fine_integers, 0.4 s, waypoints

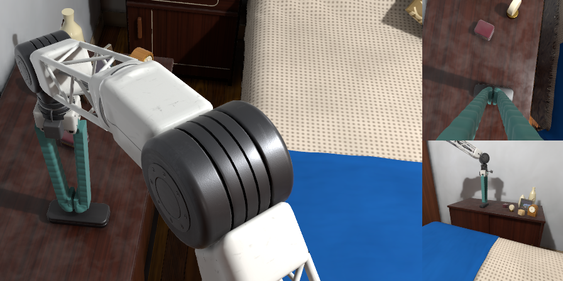R 684 -742 66, 0 0 -100, -100 -1 0, 0. Camera 383 8 1154, 1 -67 -75, -99 -8 6
68428,-74166,6604,-22363,22062,13,0

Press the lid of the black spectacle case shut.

66165,-71363,14604,-22331,22095,-128,4000
